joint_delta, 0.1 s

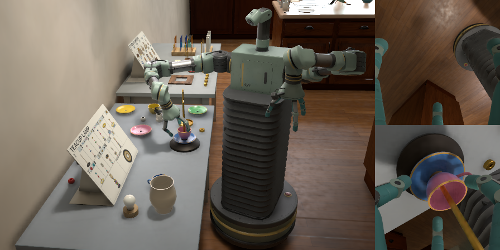R joints 82 62 -86 106 -109 111 43, 388 -297 843, -31 22 -92, -76 53 38, 86, tips 0 -50 147, 44 26 146, -44 26 147. L joints 122 42 -102 89 -110 124 -86, 503 258 1071, 0 0 -100, 0 -100 0, 142, tips 0 82 147, 71 -41 147, -71 -41 147. Torso joints 279. Base. Camera 1780 495 1704, -78 -42 -47, -46 89 -3

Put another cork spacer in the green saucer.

R555481476412478556412479t500511500i489494500m510494500 L500500500499500500500500 B500500500
